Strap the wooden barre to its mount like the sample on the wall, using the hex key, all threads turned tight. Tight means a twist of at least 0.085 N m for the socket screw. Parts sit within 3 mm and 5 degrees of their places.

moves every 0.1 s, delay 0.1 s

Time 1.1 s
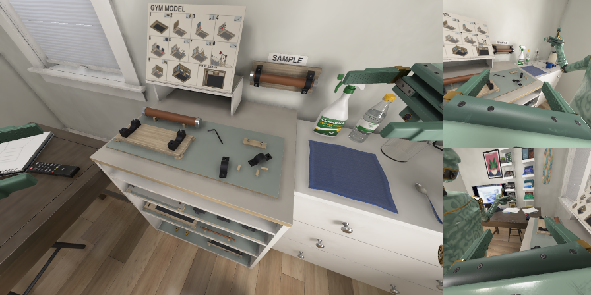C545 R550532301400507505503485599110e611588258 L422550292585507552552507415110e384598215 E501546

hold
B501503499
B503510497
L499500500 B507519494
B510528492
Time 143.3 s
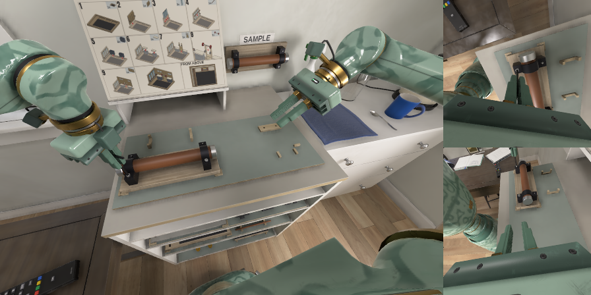C549 R532568327429566476467499594020e621542289 L435585303501600499529501596005e382526254 E480549

L499500499499552501500e501489498
L499500499500552501500
L499500499500552501500
L499500499500551500500
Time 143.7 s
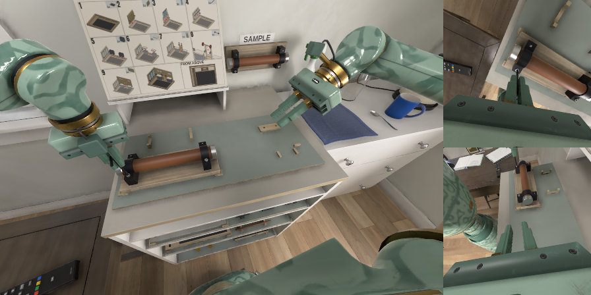C549 R532568327429566476467499594020e621542289 L435585303501600498588500547005e382522253 E480549

L499500499499551500500
L499500500499551501500
L499500500500550501500
L499500499500540500500
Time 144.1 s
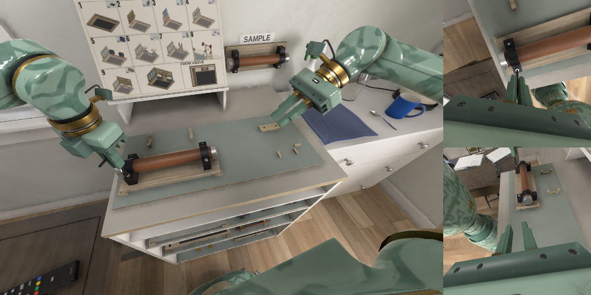C549 R532568327429566476467499594020e621542289 L434585303501600498593499462005e383519253 E480549

L499500500500529500500
L499500500500524501500
L500499499500500500500
hold
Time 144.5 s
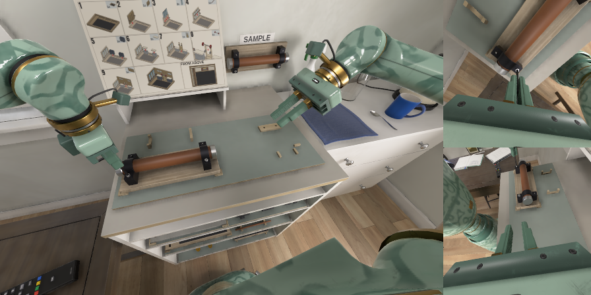C549 R532568327429566476467499594020e621542289 L434585303501600499563498422005e383518253 E480549

hold
hold
hold
L500500500500501500500
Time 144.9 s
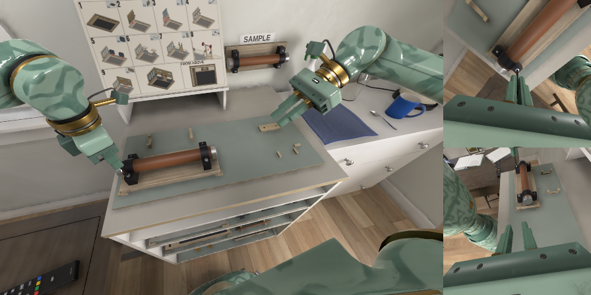C549 R532568327429566476467499594020e621542289 L434585303501600499569498428005e383519253 E480549

L500500500500505500500
L500500500499510501500
L500500500500512501500
L499500499500512500500
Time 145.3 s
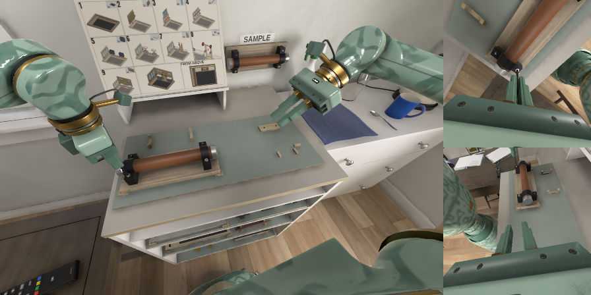C549 R532568327429566476467499594020e621542289 L434585303501600498562498421005e383518253 E480549

L499500499500508500500
hold
hold
L500500499500508500500
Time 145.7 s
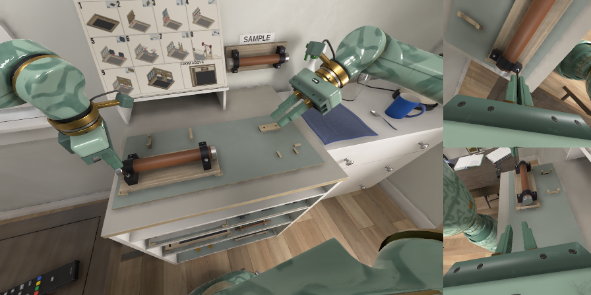C549 R532568327429566476467499594020e621542289 L434585303501600498554498416005e383518253 E480549

L499500499500514500500
L500500499500511500500
hold
hold
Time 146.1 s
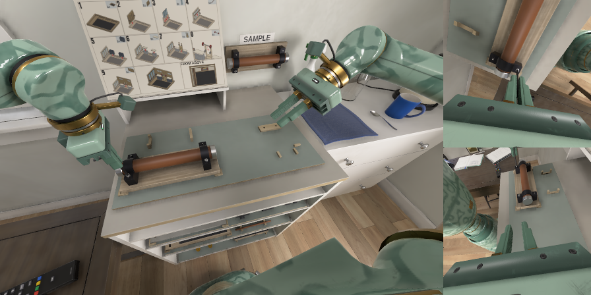C549 R532568327429566476467499594020e621542289 L434585303501600498543498410005e383518253 E480549

L500500499500495500500
L500499499500490500500
L499495499500492500500
L500492499500493500500
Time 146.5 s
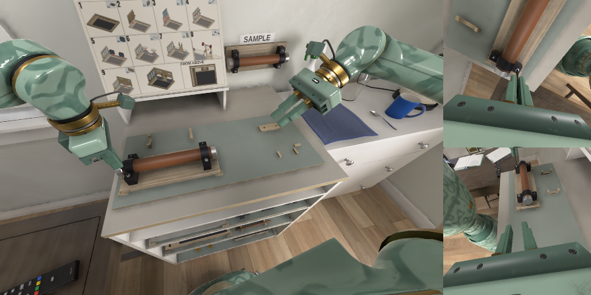C549 R532568327429566476467499594020e621542289 L434585303501600498550498413005e383518253 E480549

L500494500500477500500
L500497500500457500500
L500499500500448500500
L500499500501450499500
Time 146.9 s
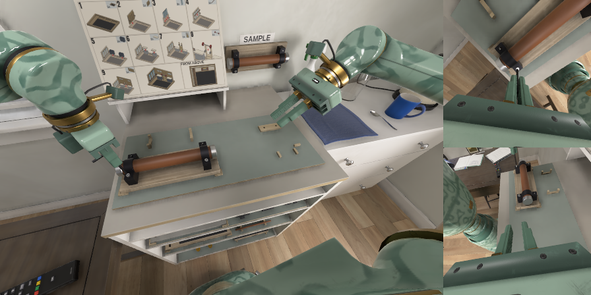C549 R532568327429566476467499594020e621542289 L434583303501600498583498445005e383518253 E480549

L502494499500466493500
R498500499 L506490499500483486500
R490500496 L513489500501491483500
R480501493 L521491501501492483500
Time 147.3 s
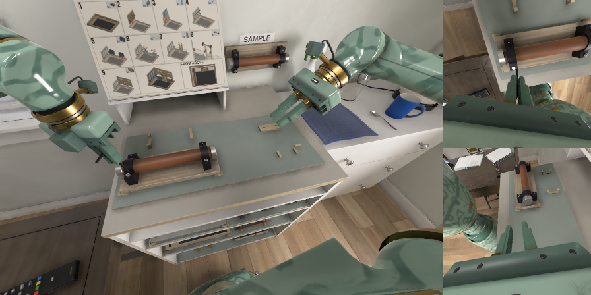C549 R531568327429566476467499594020e621542289 L436580303515599500598486486005e380522250 E480549

R470502490 L529495501501492483500
R461503487 L533499501502492483500
R456503485 L533501501502492483500e497519500
R455503485 L532501501501492482500e497518499
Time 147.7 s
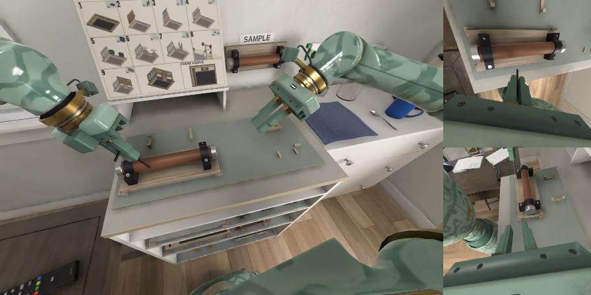C549 R516570322429566476467499594020e616545295 L449579304538592505592462498005e377529249 E480549

R455503485 L531500502501492482500e497522499
R455503485 L528500502502492483500
R459502487 L524499501502493483500
R464502488 L521498500502493482500
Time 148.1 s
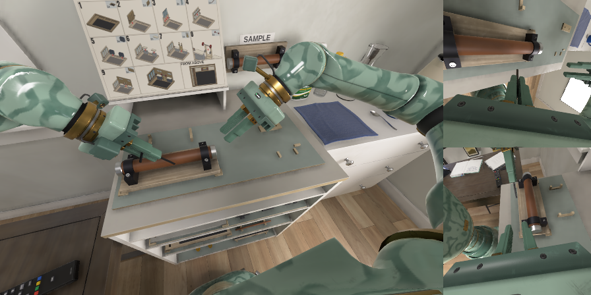C549 R497571316429567476467499594020e605549306 L461579305559580512579440508005e376538249 E480549

R471502490 L518498501502492482500
R476501492 L514498501501492483500
R483501494 L511497501501492483500
R489501496 L509497501502492484500
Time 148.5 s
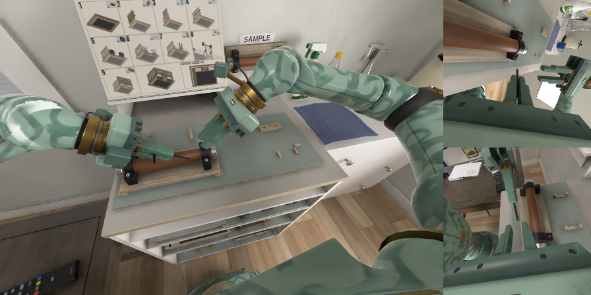C549 R486572312429567476467499594020e595551313 L468578305574564520562423515005e375549245 E480549

R495500497 L505498500501495490500
R499499499
hold
L500500500
R499501499e501498500
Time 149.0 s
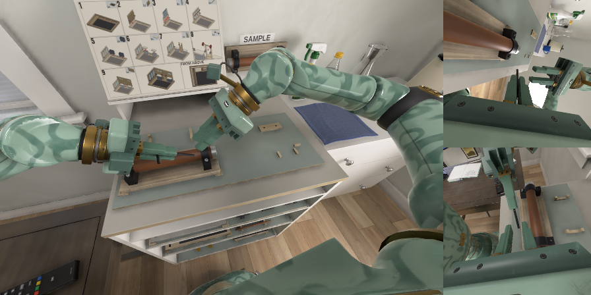C549 R483572311429566476467499594020e592552315 L470577306581552527549414518005e373555241 E480549

R494505497e496499502
R490509495
R487512494
R487512495
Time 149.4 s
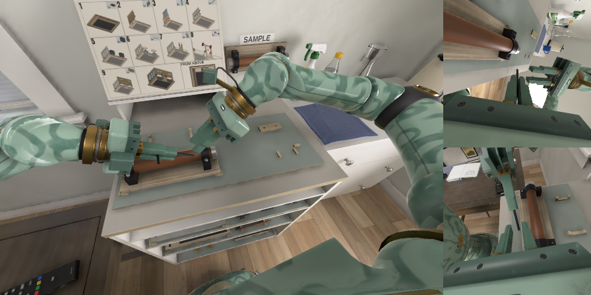C549 R480575310429566476467499594020e590552316 L470577306581552527549415518005e373555241 E480549

R490509496
R494506497
R497503498
hold
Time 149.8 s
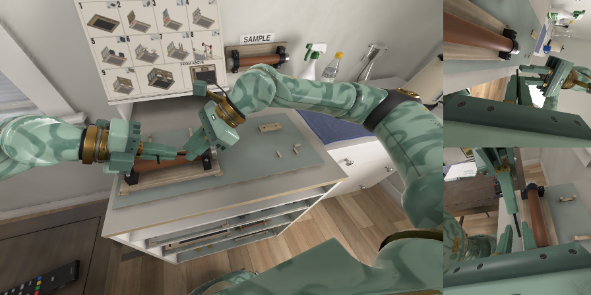C549 R476579309429566476467499594020e586554317 L470577306581552527549415518005e373555241 E480549

hold
R500499499500500500480
hold
hold
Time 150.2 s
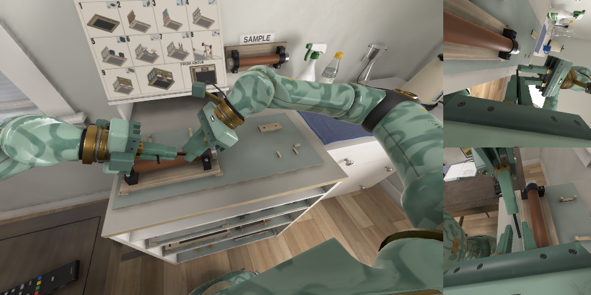C549 R475579308429566476467499594013e586555317 L470577306581552527549415518005e373555241 E480549

hold
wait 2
L500500500500499500521
hold
L500500500501500500500
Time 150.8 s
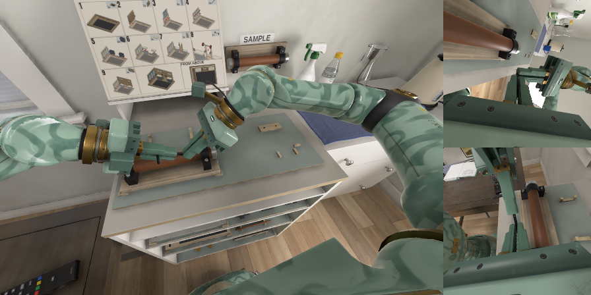C549 R475579308429567476467499594004e586555317 L470577306581552527549415518006e373555241 E480549

R501500500
L496496498500500500500
L488491495
L478485491
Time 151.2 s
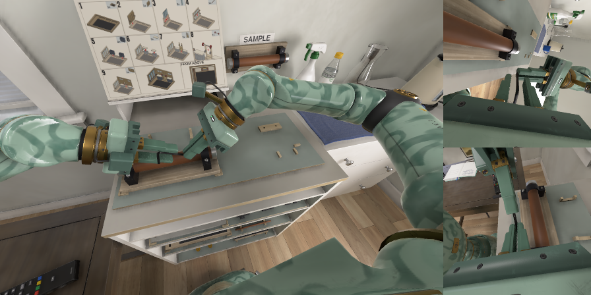C549 R475579308429566476467499594004e586555317 L470577306581552527549414518026e373555241 E480549

L469480488
R500496500499501499500 L463479485
R502490502499504496500 L461481483
R507492508498508493500 L462484481499501500500
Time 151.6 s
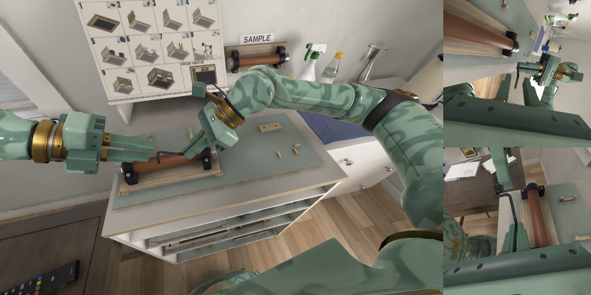C549 R475579309429567476468500595004e586554317 L457569301581552527549414518026e368551230 E480549

R515501517498512491500 L465488481
R521510526498515490500 L470491484
R525515530498516490500 L475492486
R526518531499515490500 L481494489
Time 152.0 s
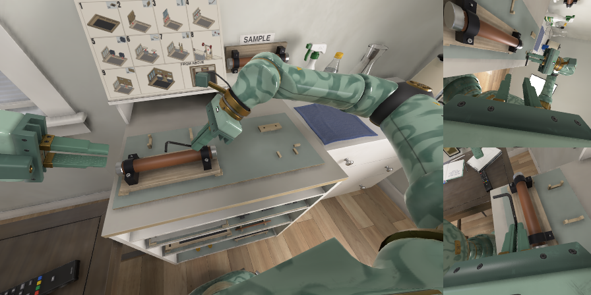C549 R481579316435575486485506599004e588550317 L441564294581552527549414518026e364547216 E480549

R527519532499515489500 L487496492
R527519532499516489500 L493498496
R526518531499516490500
R527518530499516490500 L500499499
